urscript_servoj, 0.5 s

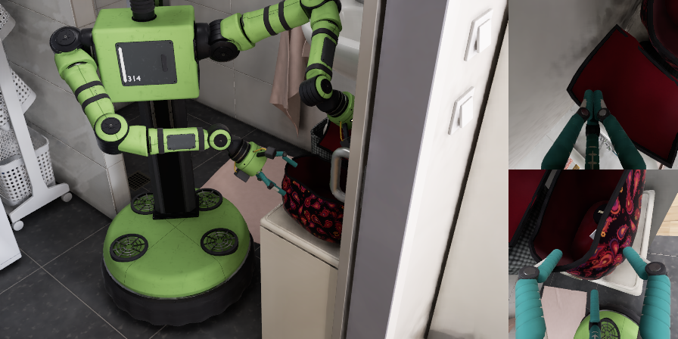R joints 60 -19 -96 74 -137 38 22, 334 365 107, 12 77 -63, 99 -14 2, 96. L joints -21 119 1 107 -109 92 34, 363 598 280, -16 74 -65, 4 -65 -76, 2. Torso joints 542. Camera 1605 208 1105, -80 5 -60, 7 100 -2
servoj([1.0454, -0.3267, -1.6700, 1.2991, -2.3850, 0.6602, 0.3879]) # right
rq_move(15) # right
servoj([-0.3721, 2.0825, 0.0196, 1.8597, -1.9077, 1.5987, 0.5879]) # left
rq_move(250) # left
set_torso([0.542])

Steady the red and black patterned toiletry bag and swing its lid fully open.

servoj([1.0457, -0.3270, -1.6708, 1.2990, -2.3864, 0.6607, 0.3876]) # right
rq_move(16) # right
servoj([-0.3140, 2.0082, -0.1121, 1.7902, -1.9547, 1.5639, 0.5344]) # left
rq_move(255) # left
